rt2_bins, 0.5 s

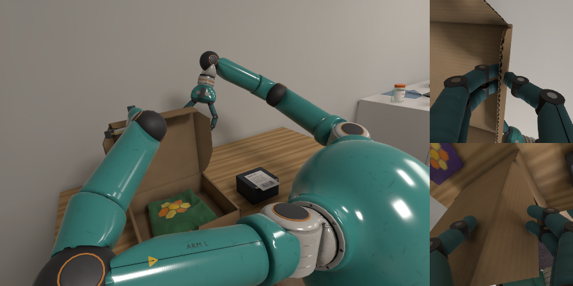R 548 -43 1079, -1 44 -90, -82 -51 -24, 65, tips 0 -41 146, 12 41 147, -12 40 147. L 589 182 1154, 89 -40 -22, 20 -9 98, 0, tips 0 10 144, 12 -5 146, -12 -5 145. Base. Camera -27 561 1362, 59 -71 -39, -79 -61 -9

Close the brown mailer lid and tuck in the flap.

0 128 128 128 128 128 128 124 128 128 128 128 128 128 128 128 128 130 126 118 117 108 128 254 128 128 128 128 128 128 128 128 128 128 128 128
